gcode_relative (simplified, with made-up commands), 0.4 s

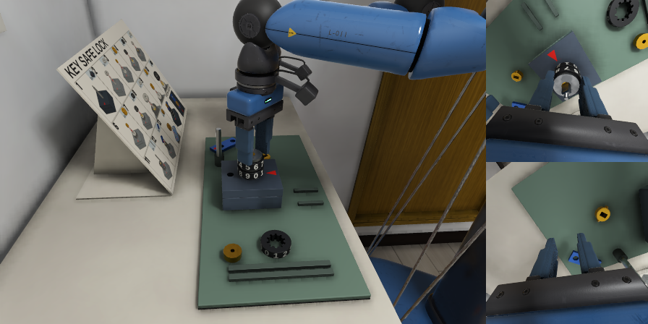R 476 -195 78, 0 0 -100, 28 96 0, 34. L 516 -1 114, 0 0 -100, 70 71 0, 41. Base. Camera 576 501 426, -7 -83 -55, -100 7 1

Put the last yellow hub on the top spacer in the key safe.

T1 G91 G1 X0.1 Y4.5 Z-1.4
T2 G91 G1 X0.2 Y0.0 Z4.5 A0.0 B0.0 C0.0 S55.0
